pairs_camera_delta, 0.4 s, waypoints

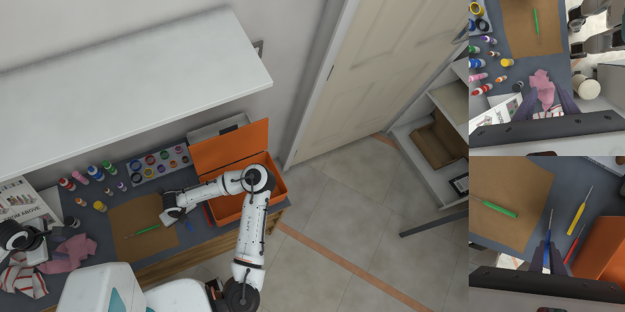R -197 254 1226, 1 41 91, 80 -55 23, 13. L -575 308 1030, 1 41 91, 37 85 -38, 50. Base. Camera 1281, -1 -40 -91

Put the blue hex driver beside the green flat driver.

R: position x=-59 y=+15 z=-15 rotation rx=-0.1 ry=-11.2 rz=-24.3 grip=-4 | L: position x=+0 y=+0 z=+0 | base forward=+0 left=+0 turn_left=+0.0
